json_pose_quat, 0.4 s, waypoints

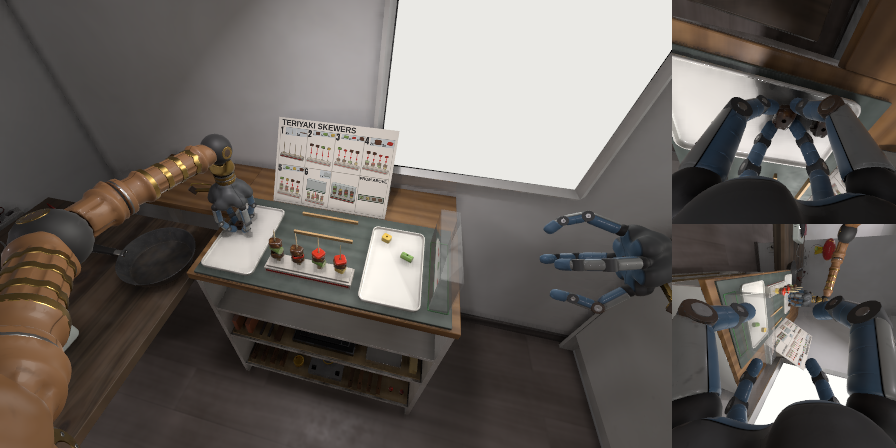R 561 -392 260, 12 94 -33, 73 14 67, 112, tips 0 -66 179, 66 0 179, 0 66 178, -66 0 178. L 804 419 35, 0 0 -100, 61 79 0, 34, tips 0 26 181, 23 0 180, 0 -27 181, -25 0 181. Base. Head 7 45. Camera 117 9 759, 70 9 -71, 12 -99 0
{"right": {"position": [0.561, -0.392, 0.260], "rotation": [0.187, -0.359, -0.731, -0.549], "gripper": 0.112, "thumb": [0.000, -0.066, 0.179], "index": [0.066, 0.000, 0.179], "middle": [0.000, 0.066, 0.178], "ring": [-0.066, 0.000, 0.178]}, "left": {"position": [0.804, 0.419, 0.035], "rotation": [0.000, 0.321, 0.947, 0.000], "gripper": 0.034, "thumb": [0.000, 0.026, 0.181], "index": [0.023, 0.000, 0.180], "middle": [0.000, -0.027, 0.181], "ring": [-0.025, 0.000, 0.181]}, "base": [0.000, 0.000, 0.000], "head": [0.121, 0.779]}

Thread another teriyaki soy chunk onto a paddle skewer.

{"right": {"position": [0.561, -0.391, 0.260], "thumb": [0.000, -0.065, 0.179], "index": [0.066, 0.000, 0.178]}, "left": {"position": [0.804, 0.419, 0.032], "gripper": 0.018, "thumb": [0.000, 0.015, 0.174], "index": [0.011, 0.000, 0.173], "middle": [0.000, -0.011, 0.172], "ring": [-0.011, 0.000, 0.172]}}
